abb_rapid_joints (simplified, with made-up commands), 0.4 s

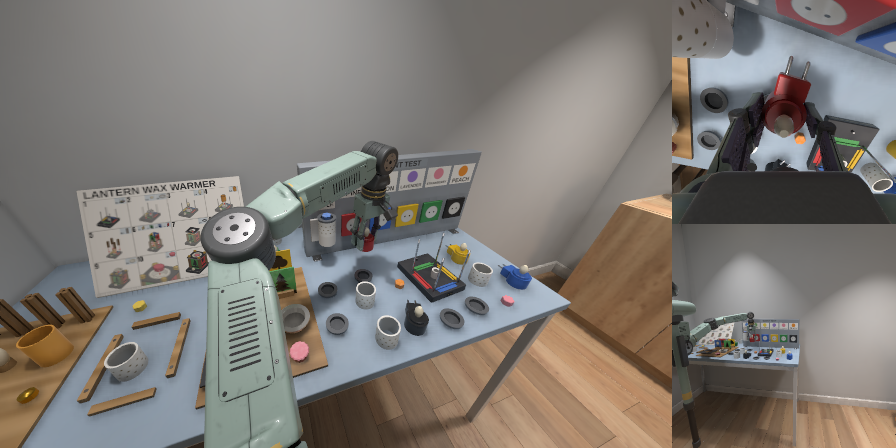R joints -10 110 84 76 77 100 97, 745 -285 120, 9 3 -100, 27 -96 0, 50. Torso joints 544. Base. Camera 242 -28 498, 82 -27 -51, -31 -95 0
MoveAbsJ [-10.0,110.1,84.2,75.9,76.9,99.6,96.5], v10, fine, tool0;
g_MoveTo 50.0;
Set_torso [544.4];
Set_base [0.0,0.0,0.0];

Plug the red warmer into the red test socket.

MoveAbsJ [-7.1,109.6,85.6,68.2,78.4,99.9,101.6], v80, fine, tool0;
g_MoveTo 40.6;
Set_base [-0.1,0.1,0.0];
